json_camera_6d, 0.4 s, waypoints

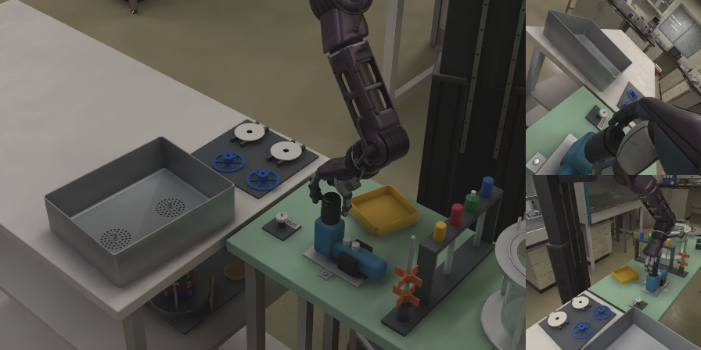R 127 53 1626, 1 79 61, -74 -41 53, 50, tips 13 8 105, 20 71 106, 5 71 105, -8 34 55, -18 33 51. Base. Camera 1164, -1 -79 -61
{"arm": {"position": [0.127, 0.053, 1.626], "rotation": [-0.670, 0.456, -0.585, -0.742, -0.407, 0.533], "gripper": 0.050, "thumb": [0.013, 0.008, 0.105], "index": [0.020, 0.071, 0.106], "middle": [0.005, 0.071, 0.105], "ring": [-0.008, 0.034, 0.055], "little": [-0.018, 0.033, 0.051]}, "base": [0.000, 0.000, 0.000]}

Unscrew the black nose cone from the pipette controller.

{"arm": {"position": [0.127, 0.054, 1.626], "rotation": [-0.676, 0.457, -0.579, -0.737, -0.409, 0.538], "gripper": 0.041, "thumb": [0.013, 0.013, 0.105], "index": [0.020, 0.066, 0.106], "middle": [0.005, 0.066, 0.105], "ring": [-0.008, 0.034, 0.055], "little": [-0.017, 0.033, 0.050]}, "base": [0.000, 0.000, 0.000]}
